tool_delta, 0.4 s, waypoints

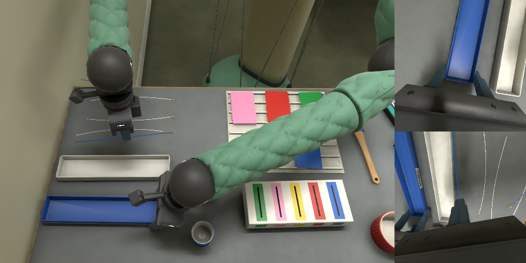R -171 659 367, -3 99 -14, -22 12 97, 0. L -93 722 198, -42 91 1, 1 0 100, 60. Camera 1590, 1 87 50, 100 -1 0

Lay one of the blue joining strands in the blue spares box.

R503494500501500501502 L500500500500500500497
